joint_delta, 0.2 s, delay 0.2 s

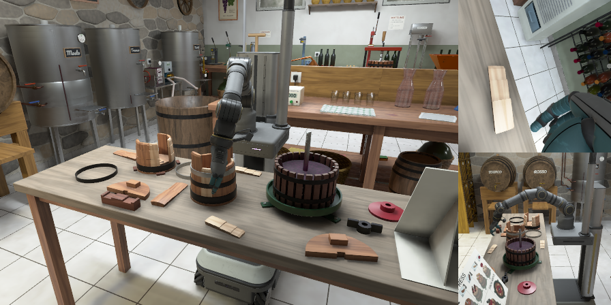R joints -18 51 -3 60 -13 52 1, 605 128 122, -26 -35 -90, 90 25 -36, 30, tips 13 10 105, 13 68 106, 6 36 62. Torso joints 539. Base. Camera 1290 472 514, -86 -37 -36, -40 92 0

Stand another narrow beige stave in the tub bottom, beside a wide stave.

R502499500502501499499501t500500500i500500500m500501500 B484578499
